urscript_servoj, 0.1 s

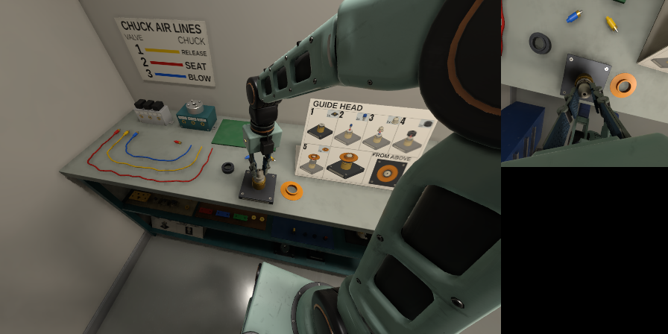R joints -27 12 13 112 -3 56 3, 355 259 110, 1 0 -100, 63 -78 0, 27. Torso joints 315. Base. Camera -7 162 567, 61 22 -76, 34 -94 0
servoj([-0.4727, 0.2019, 0.2270, 1.9603, -0.0582, 0.9801, 0.0479])
rq_move(205)
set_torso([0.315])
set_base([0.000, 0.000, 0.0000])

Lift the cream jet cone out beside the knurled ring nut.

servoj([-0.4713, 0.1812, 0.2299, 1.9330, -0.0517, 1.0278, 0.0443])
rq_move(231)
set_base([0.000, 0.000, 0.0001])
